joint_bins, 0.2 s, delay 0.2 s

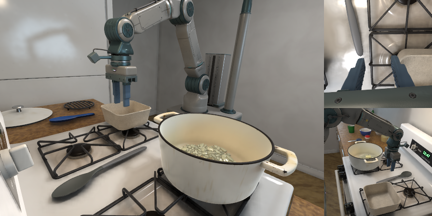R joints 2 25 8 92 -4 64 3, 582 37 181, -1 0 -100, 8 -100 0, 42. Torso joints 560. Camera 880 518 337, -69 -66 -30, -70 71 5

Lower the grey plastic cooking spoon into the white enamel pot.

120 142 128 124 125 119 135 97 128
